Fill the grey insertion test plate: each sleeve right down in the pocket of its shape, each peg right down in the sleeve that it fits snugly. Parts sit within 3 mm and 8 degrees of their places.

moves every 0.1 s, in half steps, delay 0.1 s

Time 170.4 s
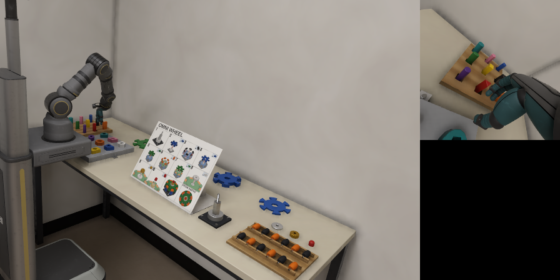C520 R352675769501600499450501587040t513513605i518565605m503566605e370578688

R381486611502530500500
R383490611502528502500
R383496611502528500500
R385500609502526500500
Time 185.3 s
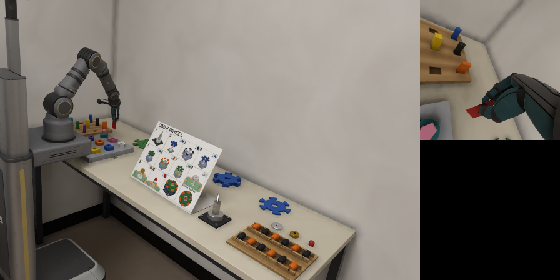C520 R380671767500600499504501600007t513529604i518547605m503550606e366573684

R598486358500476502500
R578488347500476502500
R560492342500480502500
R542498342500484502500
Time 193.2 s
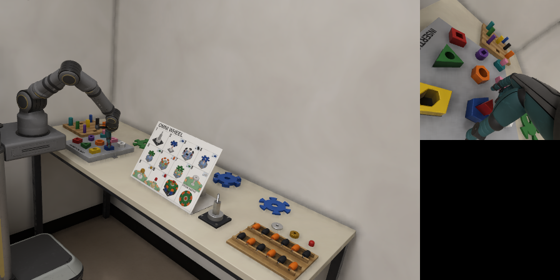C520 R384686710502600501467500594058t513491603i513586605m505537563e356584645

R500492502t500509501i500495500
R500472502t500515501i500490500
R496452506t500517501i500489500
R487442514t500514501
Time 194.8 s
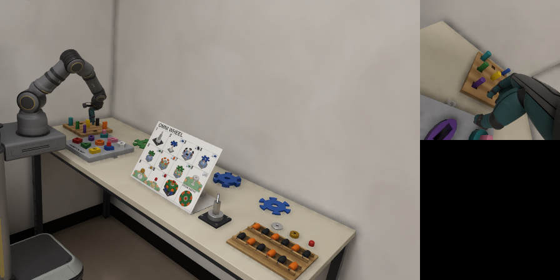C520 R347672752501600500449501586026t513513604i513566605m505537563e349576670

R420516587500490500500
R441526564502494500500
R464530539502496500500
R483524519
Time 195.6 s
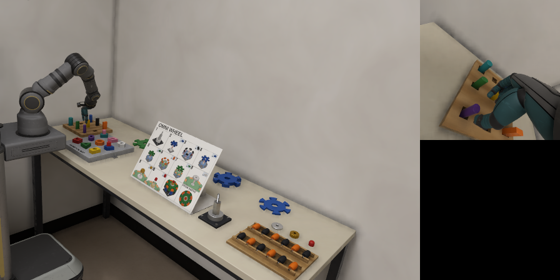C520 R333678768500600500444500583026t513513604i513566605m505537563e349582687

R498538496t500505500i500495500
R498552496i500495500
R500550496t500503500i500497500m500500499
R500534498t501508499i501492499m500500498
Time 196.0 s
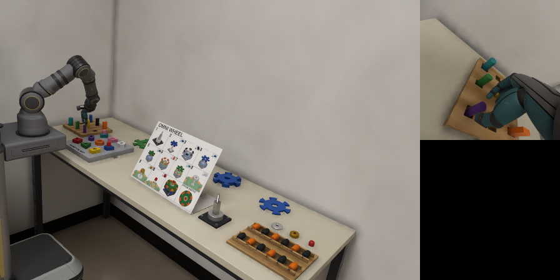C520 R333683768500600500444500583020t513517605i513561605m505537563e350584688

Rt500501500i500498500m500500499
Rt500506499i500493499m500500499
Rt499498500i499503500m500500501
hold
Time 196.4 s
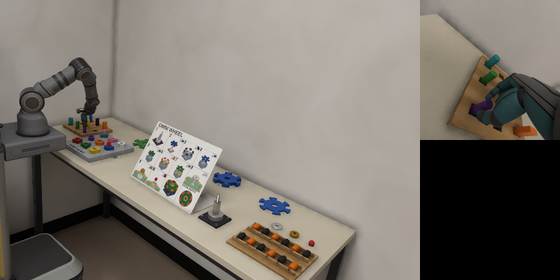C520 R333687768500600500444500583013t513521604i513556605m505537561e352587689

hold
Rt500505500i500494500
Rt500511500i500489500
Rt501504500i501497500
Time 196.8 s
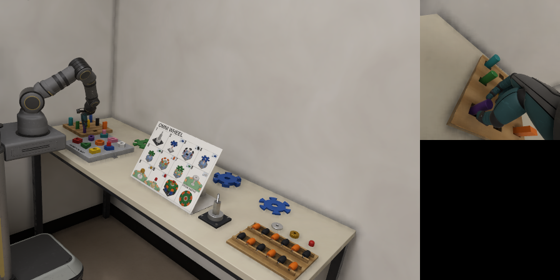C520 R333687768500600500444500583013t513521604i513557605m505537562e352587689

Rt500500501i500499500
Rt501502499i501495498
Rt501509497i502488497m500500498
Rt501515495i502484495m500500497
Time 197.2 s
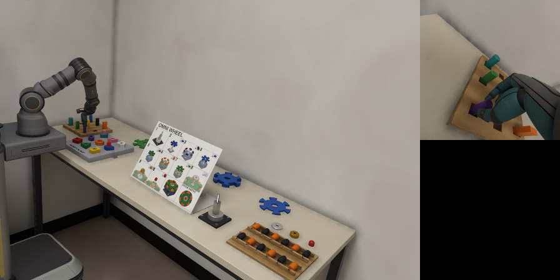C520 R333687768500600500444500583007t513525604i513552605m505537562e352587689

Rt501515495i502485495
R502488496m500500497
R504466490m500500497
R513444473
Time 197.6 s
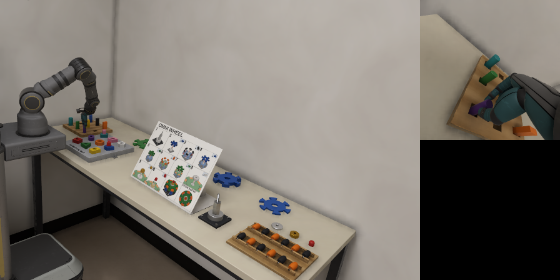C520 R333685767500600500444500583006t513526604i513551605m505537558e352586689

R524430443m500500497
R538432409
R547442380e482442389
R554458358498498500500m500500498
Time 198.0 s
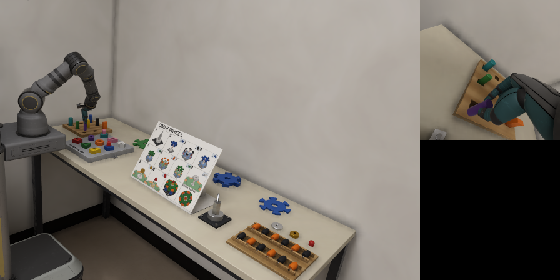C520 R337674755500600501444500583006t513526604i513551605m506537555e349577675

R558472348
R560482342
R562488340m500501498
R558492346
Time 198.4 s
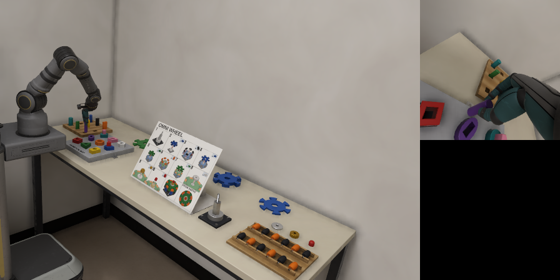C520 R345671734501600500444500583006t513526604i513551605m506537554e346572661

R554494360
R543504386
R531520417
R520526449
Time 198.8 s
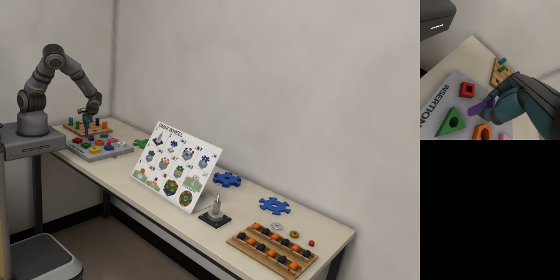C520 R354671710501600500444500583006t513526604i513551605m506538552e339569645

R511520474
hold
hold
hold
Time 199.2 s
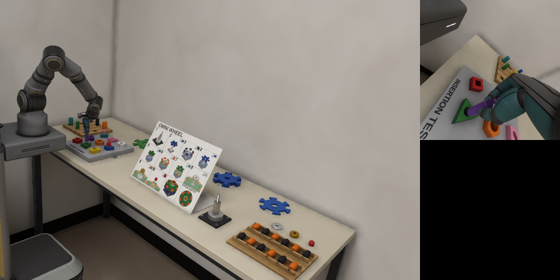C520 R355673707500600500444500583006t513526604i513551605m506538552e340571643

hold
hold
hold
R500500502
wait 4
R500502502
R498506502502500502500
R496508502
R496510500
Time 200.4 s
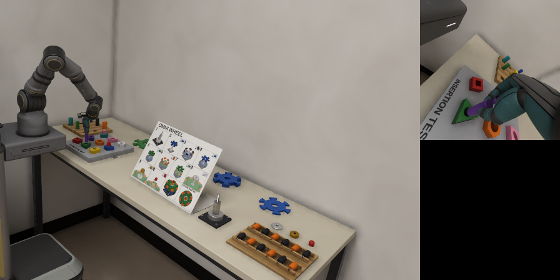C520 R355674708500600500444500583006t513526604i513551605m506538552e341571643

R498512500
R500514500
R500514500
R500514502
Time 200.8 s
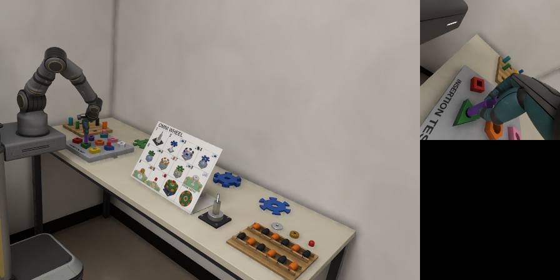C520 R354676707499600500444499583006t513526604i513551605m506538552e342572643

R500514502
R502516500
R502516500
R502516500
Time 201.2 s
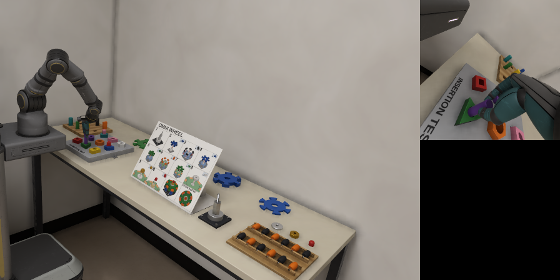C520 R354678708499600501444499583006t513526604i513551605m506538552e344574643

R500514500
R500514502
R500514502
R500514502
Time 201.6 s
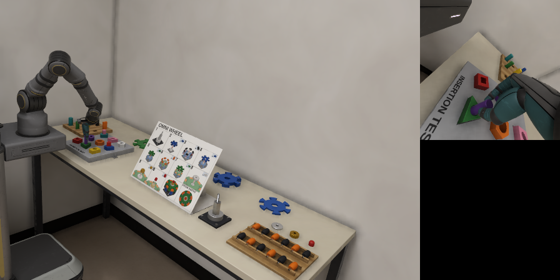C520 R354681707499600501444499583006t513526604i513551605m506538552e346575643

R502514500
R502514500
R500516500
R500516500
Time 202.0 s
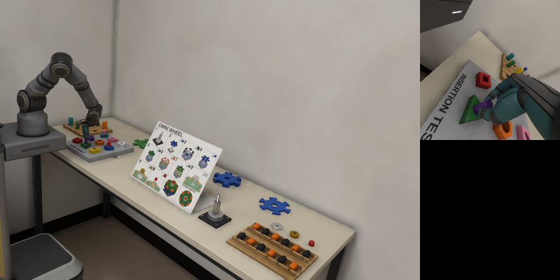C520 R354683707500600500444499583006t513526604i513551605m506538552e348577643

R500514502
R502514502
hold
hold
